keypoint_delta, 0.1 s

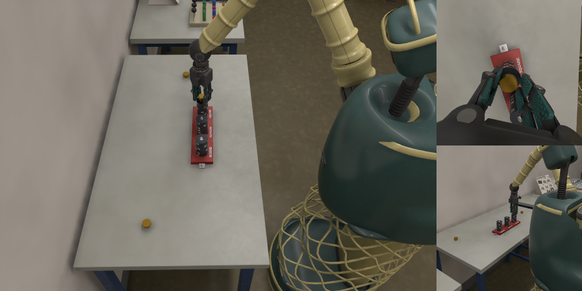R -62 1027 1119, 0 100 0, 86 0 -51, 38. Base. Camera 1153, 0 77 64, 100 -1 0

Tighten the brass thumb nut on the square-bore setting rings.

R500499500491501496508501505
